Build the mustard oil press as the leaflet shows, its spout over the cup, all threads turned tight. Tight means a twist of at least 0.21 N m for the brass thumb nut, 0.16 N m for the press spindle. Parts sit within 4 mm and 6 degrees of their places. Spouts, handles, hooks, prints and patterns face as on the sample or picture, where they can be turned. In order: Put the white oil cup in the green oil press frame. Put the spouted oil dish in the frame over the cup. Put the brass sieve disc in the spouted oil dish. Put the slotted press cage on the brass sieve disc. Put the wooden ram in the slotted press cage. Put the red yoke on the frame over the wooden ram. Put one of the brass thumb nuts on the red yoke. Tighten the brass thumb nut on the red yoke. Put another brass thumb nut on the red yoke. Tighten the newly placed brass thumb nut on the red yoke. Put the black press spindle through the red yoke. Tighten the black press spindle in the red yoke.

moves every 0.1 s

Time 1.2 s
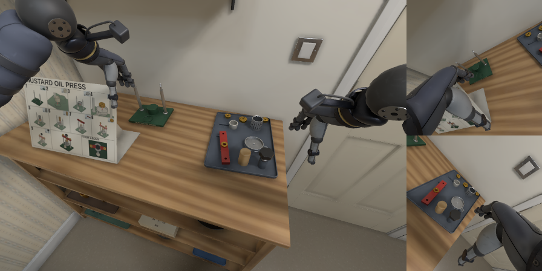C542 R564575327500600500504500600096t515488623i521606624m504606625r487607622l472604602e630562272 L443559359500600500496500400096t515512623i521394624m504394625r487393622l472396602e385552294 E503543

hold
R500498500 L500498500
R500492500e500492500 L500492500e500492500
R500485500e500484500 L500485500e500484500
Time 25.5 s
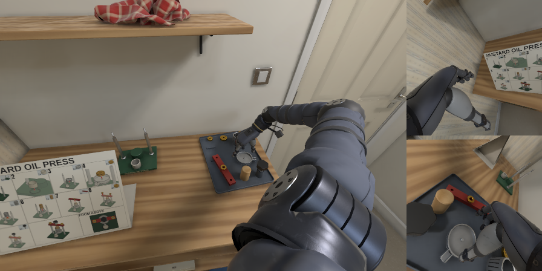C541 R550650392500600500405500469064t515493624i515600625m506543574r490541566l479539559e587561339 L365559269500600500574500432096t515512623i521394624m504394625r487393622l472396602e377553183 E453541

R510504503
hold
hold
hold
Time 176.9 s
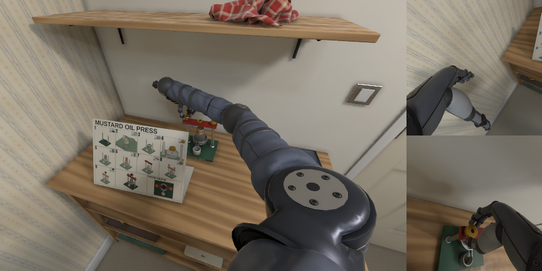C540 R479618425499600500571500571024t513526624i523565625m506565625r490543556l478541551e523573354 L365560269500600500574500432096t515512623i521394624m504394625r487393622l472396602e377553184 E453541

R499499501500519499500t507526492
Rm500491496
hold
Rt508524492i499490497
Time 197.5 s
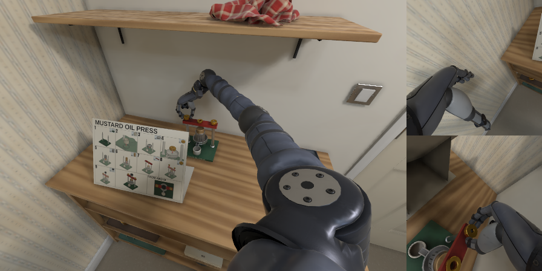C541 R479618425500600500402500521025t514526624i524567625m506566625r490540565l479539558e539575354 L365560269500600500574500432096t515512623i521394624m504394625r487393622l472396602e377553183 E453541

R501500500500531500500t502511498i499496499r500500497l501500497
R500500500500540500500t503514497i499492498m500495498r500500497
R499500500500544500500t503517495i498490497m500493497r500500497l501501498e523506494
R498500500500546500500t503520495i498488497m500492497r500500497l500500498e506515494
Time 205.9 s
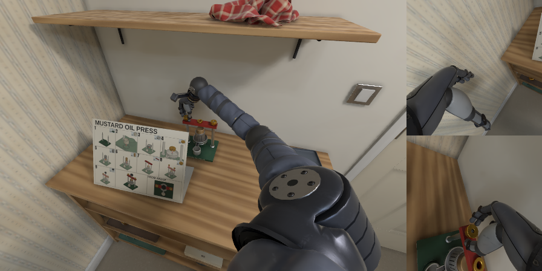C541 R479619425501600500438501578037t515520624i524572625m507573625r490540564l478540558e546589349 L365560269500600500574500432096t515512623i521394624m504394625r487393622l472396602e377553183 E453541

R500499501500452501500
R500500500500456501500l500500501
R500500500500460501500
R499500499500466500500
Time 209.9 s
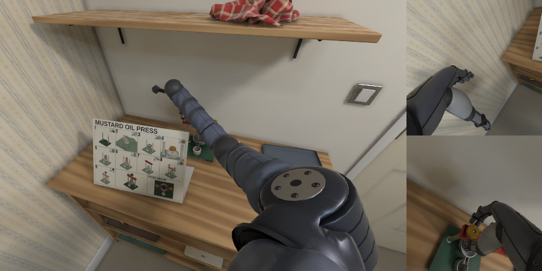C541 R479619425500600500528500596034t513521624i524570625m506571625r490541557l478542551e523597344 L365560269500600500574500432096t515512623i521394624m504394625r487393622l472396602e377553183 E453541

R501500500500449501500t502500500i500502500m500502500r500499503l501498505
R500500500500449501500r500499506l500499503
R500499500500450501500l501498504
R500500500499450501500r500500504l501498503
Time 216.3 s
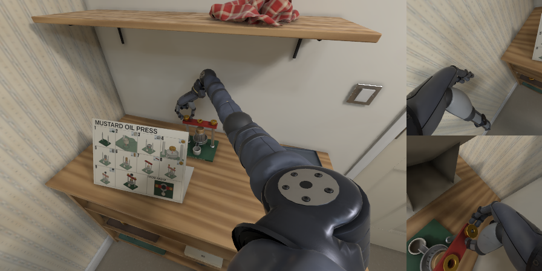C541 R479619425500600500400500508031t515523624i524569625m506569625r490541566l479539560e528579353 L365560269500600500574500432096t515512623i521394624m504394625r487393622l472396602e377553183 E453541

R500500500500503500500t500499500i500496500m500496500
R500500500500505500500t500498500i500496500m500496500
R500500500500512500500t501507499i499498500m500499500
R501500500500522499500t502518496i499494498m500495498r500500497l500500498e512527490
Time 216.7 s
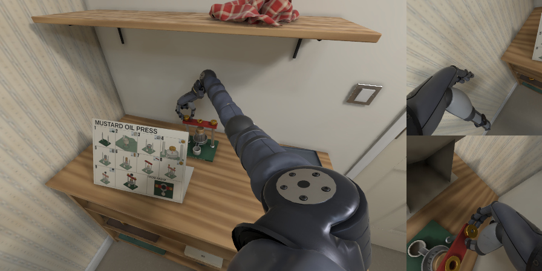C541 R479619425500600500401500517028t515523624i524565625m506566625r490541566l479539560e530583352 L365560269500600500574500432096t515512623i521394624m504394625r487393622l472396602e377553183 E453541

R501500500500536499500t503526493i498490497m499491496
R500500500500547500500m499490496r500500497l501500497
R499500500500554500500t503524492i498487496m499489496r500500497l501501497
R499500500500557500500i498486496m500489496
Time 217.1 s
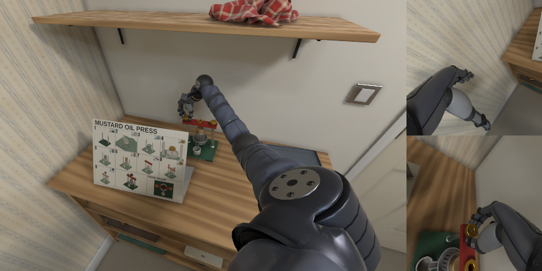C541 R479619425501600500430501572023t515527624i524566625m506565624r490541562l479539556e536597346 L365560269500600500574500432096t515512623i521394624m504394625r487393622l472396602e377553183 E453541

R499500501500557500500r500500497l500500498
R499500501500557500500r500500497l500500498
R499500501500558499500
R499500501500558499500i498488496r500501497l500501498
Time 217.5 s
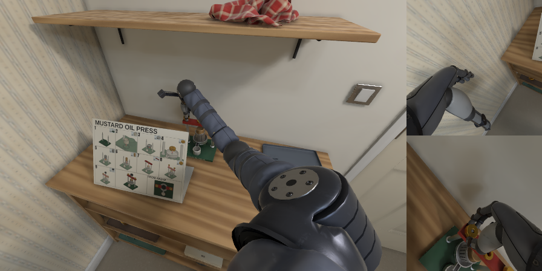C541 R479619425499600500506500600023t513526624i524564625m506564624r490541559l479540553e526600343 L365560269500600500574500432096t515512623i521394624m504394625r487393622l472396602e377553183 E453541

R499500500500557499500
R499500500500555499500t505524493i498490497m500491497l500501498
R499499500500537499500t506522494i498491497r499501499
Rt506521494m500492497l500501499
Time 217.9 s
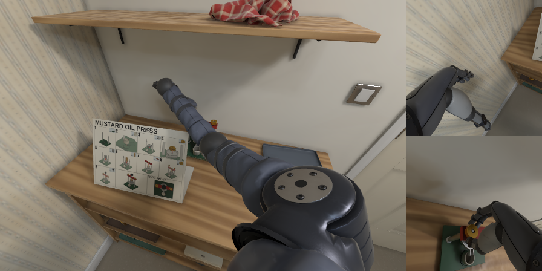C541 R479619425500600501571500571023t512526624i524564625m506565625r490542556l478541551e509591343 L365560269500600500574500432096t515512623i521394624m504394625r487393622l472396602e377553183 E453541

Rt506519495i498492497r499502499
R500500500499500500500t506518496m500493497
Rt505514497i499494498m500494498r500501500
R499500500499499500500t501506499i500497500m500498500r500499500
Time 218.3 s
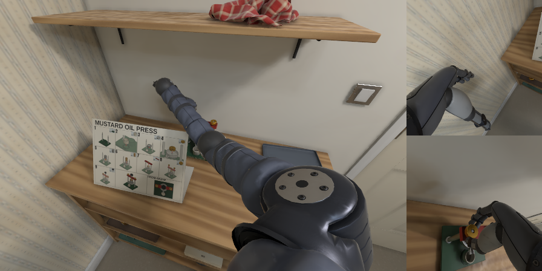C541 R479619425500600501572500569024t513526624i524564625m506565625r490543556l478542551e508590343 L365560269500600500574500432096t515512623i521394624m504394625r487393622l472396602e377553183 E453541

R499500500499498500500t499500499i500501500m500501500
R499500501499494500500t499498500i500502500m500502500
R499500501499488500500t500497500i500503500m500503500
R499500500499474500500t500497500i500504500m500504500
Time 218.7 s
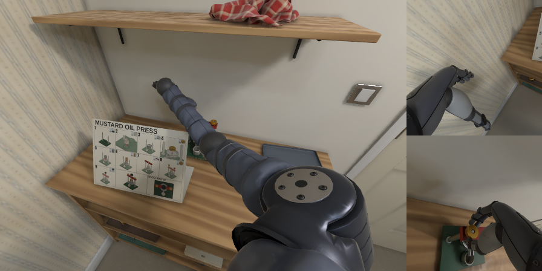C541 R479619425500600500566500575029t512523624i524567625m506568625r490542556l478542551e510592343 L365560269500600500574500432096t515512623i521394624m504394625r487393622l472396602e377553183 E453541

R500501500499458500500t501496500i500505500m500505500r500499504l500499501
R502501499500450500500t502498500i500504500l501498505
R502499500500449501500r500499507l500499504
R501499500500449501500l501498504
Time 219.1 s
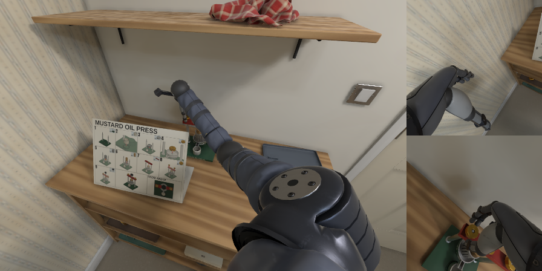C541 R479619425501600500505500600037t514520624i524572625m506572625r490541561l478540555e525600342 L365560269500600500574500432096t515512623i521394624m504394625r487393622l472396602e377553183 E453541

R500500500500448501500i500501500r500499504l501498503
R499500500500448501500t501501500r500500502l501499503
R500500500499449501500r500500502
R500499500499449501500
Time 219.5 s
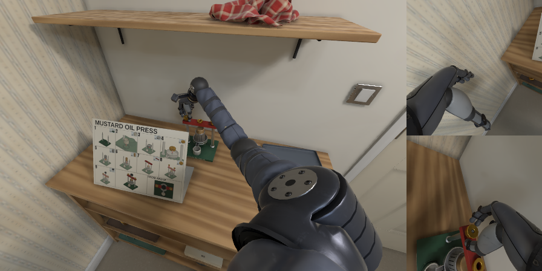C541 R479619425501600500436501577037t515521624i524573625m506573625r490540565l479538558e535598345 L365560269500600500574500432096t515512623i521394624m504394625r487393622l472396602e377553183 E453541

R500499500499449501500r500500501l500500501
R500499500500456502500
R500499500500464501500
R500500500500469500500l500501501
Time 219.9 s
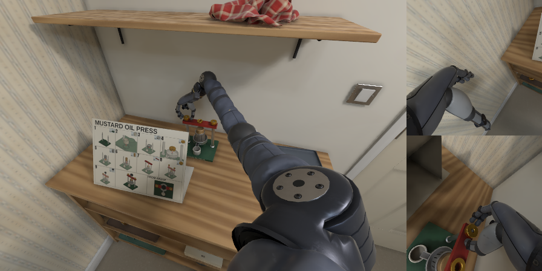C541 R479619425500600500403500523037t515521624i524573625m506573625r490540566l479538559e531586351 L365560269500600500574500432096t515512623i521394624m504394625r487393622l472396602e377553183 E453541

R500499500500476500500
R499499499500488500500
hold
R501500500500500500500
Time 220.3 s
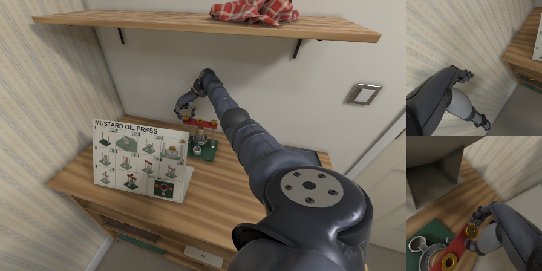C541 R479619425500600500400500501037t515521624i524573625m506573625r490540566l478539560e525576354 L365560269500600500574500432096t515512623i521394624m504394625r487393622l472396602e377553183 E453541

hold
hold
Rt500505500i500495500m500495500
R500500500500501500500
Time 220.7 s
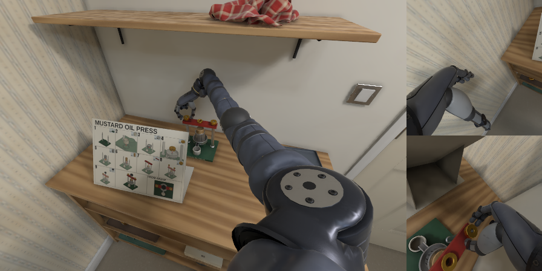C541 R479619425500600500400500501035t515522624i524572625m506572625r490540566l478539560e525576354 L365560269500600500574500432096t515512623i521394624m504394625r487393622l472396602e377553183 E453541

Ri500495500m500495500
R500500500500501500500t500499500i500495500m500495500
R500500499500503500500t501505499i499498499m500498499l501500499
R500500499500505500500t501514497i499495499m500496498r500500497l501500497
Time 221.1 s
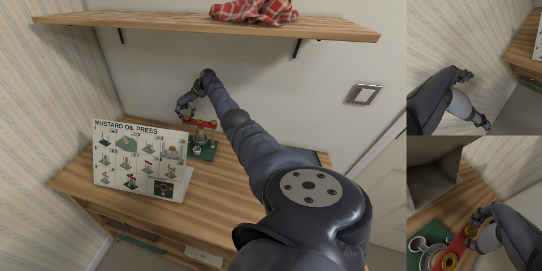C541 R479619425500600500400500504027t515524624i524566625m506566625r490540566l479539560e526577353 L365560269500600500574500432096t515512623i521394624m504394625r487393622l472396602e377553183 E453541

R500500500500512500500t502519495i499494498m500494497
R500500500500522500500r500500497l501500497
R500500500500535500500t503520495i499491498m499491497r500500497l501500498e519539485
R500500500500545500500t503522493i498489497m499490496l500500498
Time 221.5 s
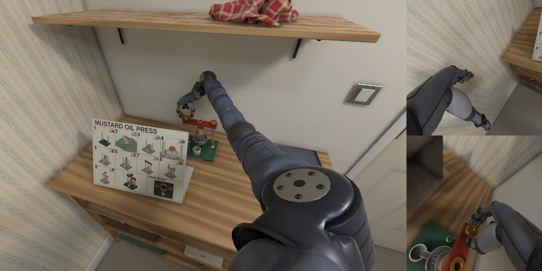C541 R479619425500600500406500534024t514527624i524566625m506566625r490540562l479539556e532589349 L365560269500600500574500432096t515512623i521394624m504394625r487393622l472396602e377553183 E453541

R499500500500551500500t503523493i498488497m500489496r500500497l500500498
R498500500500552500500t503524492m500489496l500500498
R498500500500552500500i498488496r500501497l500501498
R499500500500552500500l500501498
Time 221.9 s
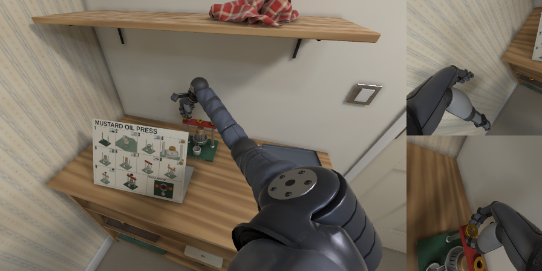C541 R479619425500600500454500589024t514527624i524565625m506565625r490540559l479540553e534600344 L365560269500600500574500432096t515512623i521394624m504394625r487393622l472396602e377553183 E453541

R498500500500553499500r500501498l500501498
R498500501500553499500
R498500501500553499500
R499500501500552499500t505525492i499489497r500501499l500501499
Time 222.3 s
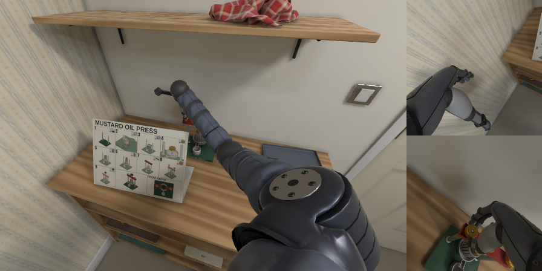C540 R479619425499600500529500596024t513526624i523565625m506565625r490541557l478541552e520599343 L365560269500600500574500432096t515512623i521394624m504394625r487393622l472396602e377553184 E453541

R499500501500550499500
R499500501500547499500
R499500500499532499500t506524492i498490497m500490496r499501499
R499500500499514499500
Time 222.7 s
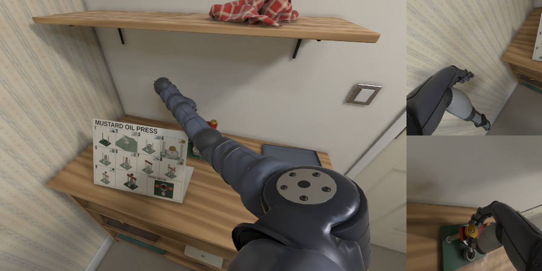C540 R479619425500600501580500560023t513527624i524565625m506565625r490542556l478542551e505587344 L365560269500600500574500432096t515512623i521394624m504394625r487393622l472396602e377553184 E453541

Rt506522493i498491497m500491496
Rt506521494m500491497r500501500
R500500500500500500500
hold
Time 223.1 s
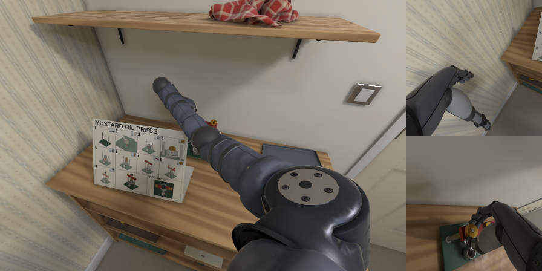C540 R479619425500600501582499558024t514527624i523566625m506565625r490543556l478542551e503586344 L365560269500600500574500432096t515512623i521394624m504394625r487393622l472396602e377553183 E453541

hold
hold
Rt504520494
R499500501499499500500t502510498i500495499m500496499
R499500502499497500500t500499500i500501500m500501500
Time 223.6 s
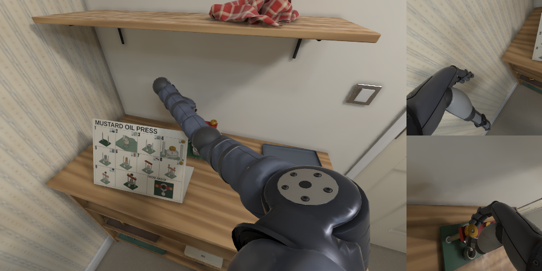C541 R479619425500600501581499558025t514526624i524566625m506565625r490543556l478542551e504586344 L365560269500600500574500432096t515512623i521394624m504394625r487393622l472396602e377553183 E453541

R499500502499493500500t500498500i500502500m500502500
R499500501499487501500t500498500i500503500m500503500
R500501501499471501500t501497500i500504500m500504500
R500501500499455500500t501496500i500504500m500505500r500498502l500499502
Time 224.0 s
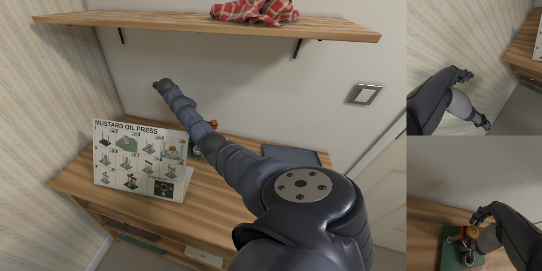C541 R479619425500600500559500580032t514523624i524570625m506570625r490543556l478542551e509592343 L365560269500600500574500432096t515512623i521394624m504394625r487393622l472396602e378553183 E453541

R501500499499447500500i500503500m500504500r500497504l500499503
R501499499500445500500t500499500r500498507l501498506
R501499500500445501500i500501500l501499504
R500499500500446501500r500500504l500500503
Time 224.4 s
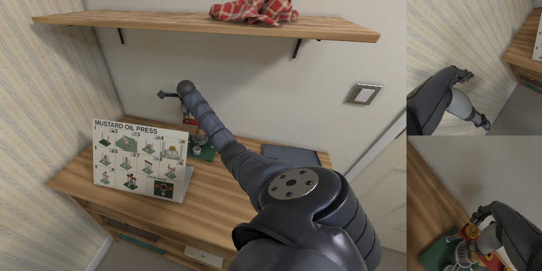C541 R479619425501600500484500599037t515521624i524572625m506573625r490540563l478540556e526601342 L365560269500600500574500432096t515512623i521394624m504394625r487393622l472396602e377553183 E453541

R500499501500446501500r500500502l500500502
R500499500499445501500r500500502
R500499500499445501500r500500502
R500499501499447501500l501500501
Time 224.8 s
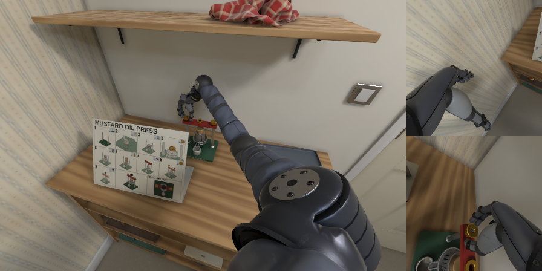C541 R479619425501600500418501558037t515521624i524573625m506573625r490540565l478540558e534596346 L365560269500600500574500432096t515512623i521394624m504394625r487393622l472396602e377553183 E453541

R500499500500455502500
R499498500500463502500
R499499500500467500500l500499501
R499499499500476500500
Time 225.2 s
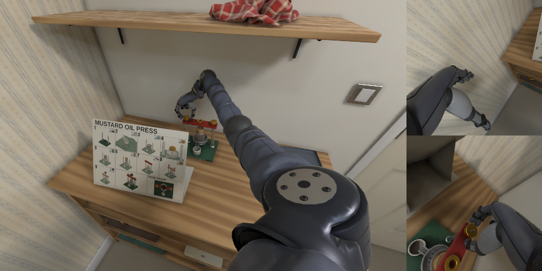C541 R479619425500600500400500508037t515521624i524573625m506573625r490540566l479539559e528582352 L365560269500600500574500432096t515512623i521394624m504394625r487393622l472396602e377553183 E453541

R500500499500489500500
R501500499500497500500
hold
hold
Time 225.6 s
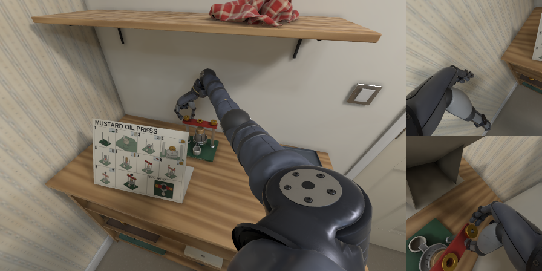C541 R479619425500600500400500502037t515521624i524573625m506573625r490540566l479539560e526577353 L365560269500600500574500432096t515512623i521394624m504394625r487393622l472396602e377553183 E453541

hold
R500500500500501500500t500505500i500496500m500495500
hold
R500500500500501500500t500505500i500496500m500495500
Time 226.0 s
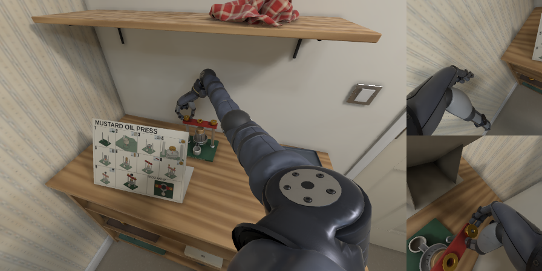C541 R479619425500600500400500503030t515524624i524569625m506569625r490540566l479539560e526577353 L365560269500600500574500432096t515512623i521394624m504394625r487393622l472396602e377553183 E453541

R500500500500501500500t500499500i500496500m500495500
R500500500500503500500i500496500
R500500500500505500500t501506499i500499500m500498499
R500500500500512500500t501516496i499496498m500494497r500500497l501501498
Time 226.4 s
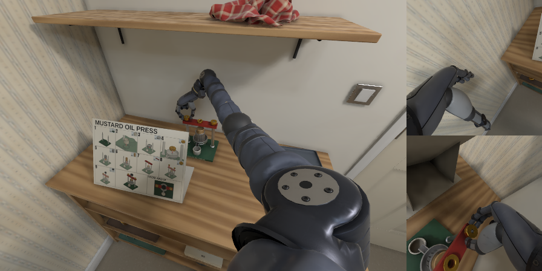C541 R479619425500600500400500509027t515524624i524566625m506566625r490540566l479539560e527580353 L365560269500600500574500432096t515512623i521394624m504394625r487393622l472396602e377553183 E453541

R501500500500521500500t502519495i499494498m499493497
R500500500500530500500i499493498r500500497l501500497e515534487
R500500500500537500500t502518495i499492498m500492497r500500497l501500497
R499500500500540500500i499491498
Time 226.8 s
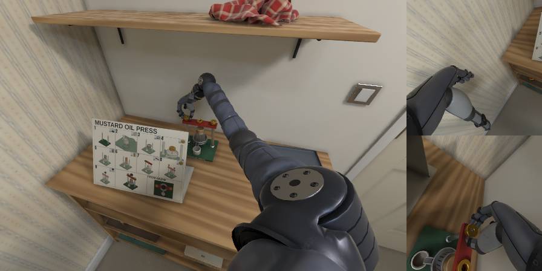C541 R479619425500600500411500546024t515527624i524566625m506565625r490540562l479539556e533592348 L365560269500600500574500432096t515512623i521394624m504394625r487393622l472396602e377553183 E453541

R499499500500538500500t502519495m500491497r500500497l500500498
R499499501500524500500t503521494i498490497m499490496r500500497l500500498
R499499501500509500500t504523493i498489497m499489496l500500498
R499500501500502500500t505525492r500501497l500501498
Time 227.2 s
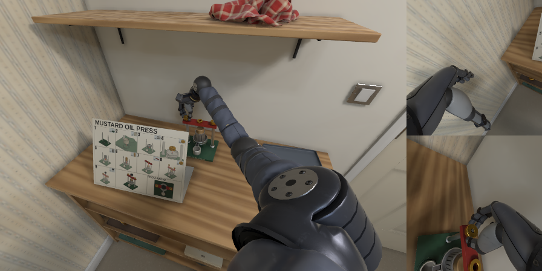C541 R479619425500600500433500575023t514526624i524565625m506564625r490540559l479540554e535598345 L365560269500600500574500432096t515512623i521394624m504394625r487393622l472396602e377553183 E453541

Rl500501498
R500499500
hold
Rr500501499l500501499
R499500501500501500500t504527490i498488496m500489495
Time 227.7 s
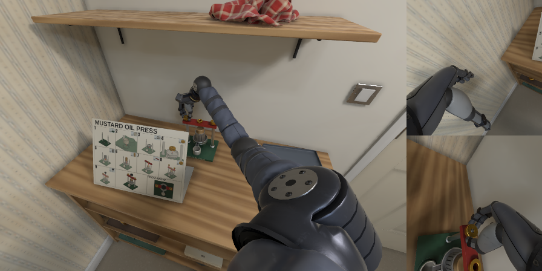C541 R479619425500600500434500575023t514527624i524565625m506564625r490541557l478541551e535598344 L365560269500600500574500432096t515512623i521394624m504394625r487393622l472396602e377553183 E453541

R499500501500506500500t504531488i498486495m500487494r499502499
R500500500500512500500t505532488
R499500500500515500500i497486495
R499500501500515500500
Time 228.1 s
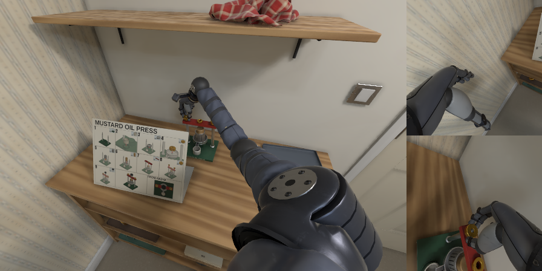C541 R479619425500600500445500584023t514527624i524564625m506564625r490543556l478541551e534599344 L365560269500600500574500432096t515512623i521394624m504394625r487393622l472396602e377553183 E453541

R499500501500514500500
R500500500500513500500
R500500501500509500500
R499500501500506500500
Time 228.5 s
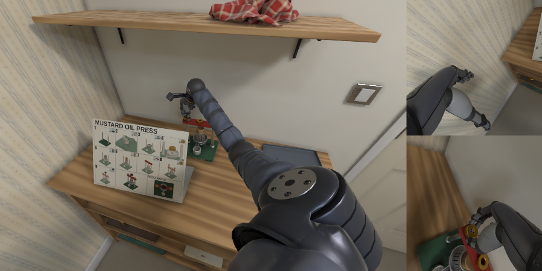C541 R479619425500600500460500592023t514527624i523565625m506564625r490543556l478541551e533601343 L365560269500600500574500432096t515512623i521394624m504394625r487393622l472396602e377553183 E453541

hold
hold
hold
hold
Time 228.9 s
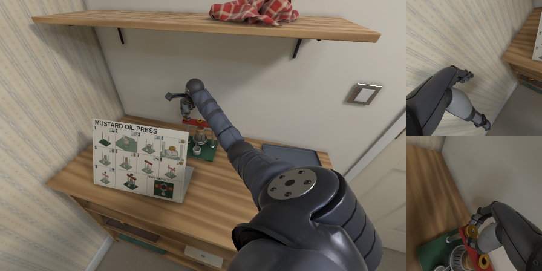C541 R479619425500600500463500593023t514527624i523565625m506564624r490543556l478541551e532601343 L365560269500600500574500432096t515512623i521394624m504394625r487393622l472396602e377553183 E453541

R500500501500507499500
R500500501500513499500
R499500501500515500500
R499500501500515500500
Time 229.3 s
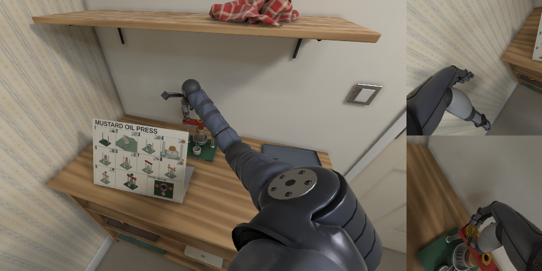C541 R479619425500600500477500597023t514527624i523565625m506564624r490543556l478541551e530601342 L365560269500600500574500432096t515512623i521394624m504394625r487393622l472396602e377553183 E453541

R499500501500514500500
R499500501500513500500
R500500501500509500500t506533487m500487495
R499500501500506500500
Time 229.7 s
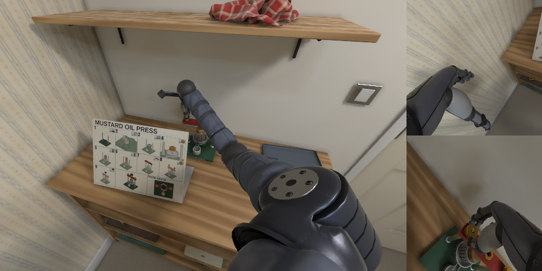C541 R479619425500600500496500600023t514527624i523565625m506564625r490543556l478541551e527601342 L365560269500600500574500432096t515512623i521394624m504394625r487393622l472396602e377553183 E453541

hold
hold
hold
R500500501500507499500
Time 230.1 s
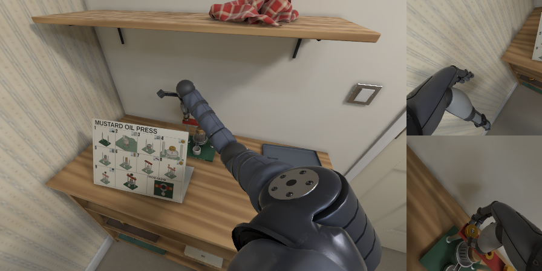C541 R479619425500600500498500600023t513527624i523565625m507564625r490543556l478541551e526601342 L365560269500600500574500432096t515512623i521394624m504394625r487393622l472396602e377553183 E453541

R500500501500513499500
R500500501500515500500
R500500501500515500500
R500500501500514500500t511532487m499486494
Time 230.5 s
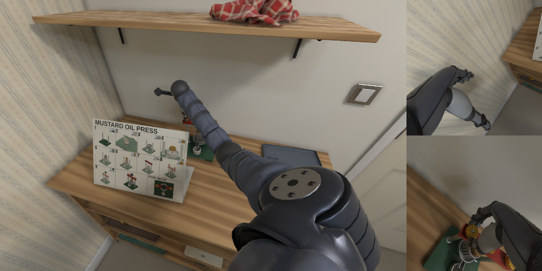C541 R479619425500600500519500598022t510527624i523564624m507565625r490543556l478541551e522600342 L365560269500600500574500432096t515512623i521394624m504394625r487393622l472396602e377553183 E453541

R500499500500513500500
R500500500500510500500
R501500501499507499500
Rt513532487i498486495m499485493
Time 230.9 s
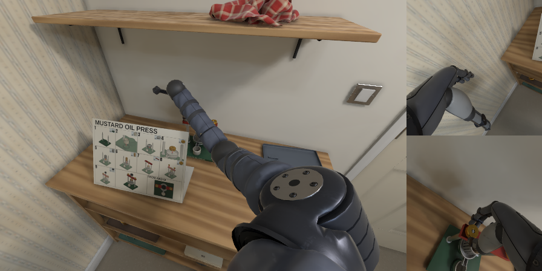C541 R479619425500600500530500595022t510527624i524564624m507565625r490543556l478541551e519599342 L365560269500600500574500432096t515512623i521394624m504394625r487393622l472396602e377553183 E453541

hold
hold
R501499500500507500500t514533487m499485494
R500499500500512500500
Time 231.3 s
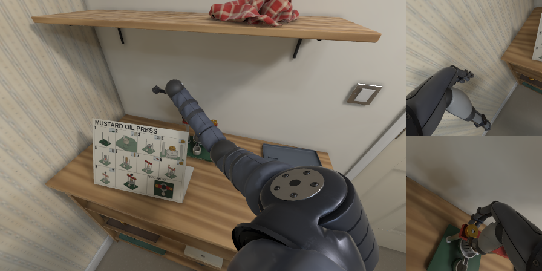C541 R479619425500600500536500593022t511527624i524564624m506565625r490543556l478541551e518599342 L365560269500600500574500432096t515512623i521394624m504394625r487393622l472396602e377553183 E453541

R500499501500511500500
R500499500500507500500t515533486
R501500500500504500500
hold
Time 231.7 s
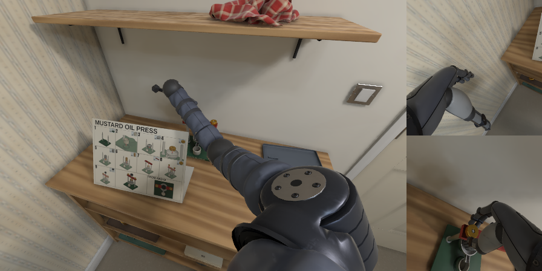C541 R479619425500600500544500590022t511527624i524564624m506565625r490543556l478541551e515597342 L365560269500600500574500432096t515512623i521394624m504394625r487393622l472396602e377553183 E453541

hold
R501500501500504500500
R501499501500506500500
R501499500500506500500t515533486
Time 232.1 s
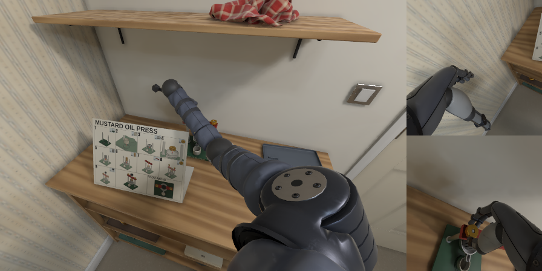C541 R479619425500600500548500588022t512527624i525564624m506565625r490543556l478541551e514597342 L365560269500600500574500432096t515512623i521394624m504394625r487393622l472396602e377553183 E453541

R500500501500505500500
hold
Rt516533486
hold
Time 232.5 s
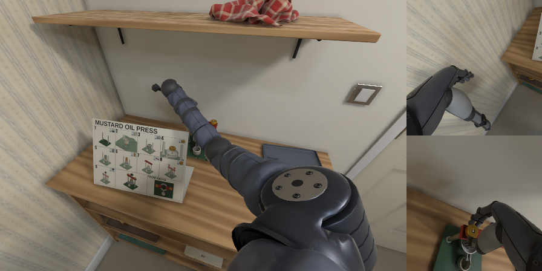C541 R479619425500600500550500587023t512527624i525564624m506565625r490543556l478541551e513596342 L365560269500600500574500432096t515512623i521394624m504394625r487393622l472396602e377553183 E453541

hold
R501499500t509518495i498493498m499492497
Rt499500500i500499500m500499500
R501498501t499499500i500501500m500501500
R501496500t500498500i500503500m500503500
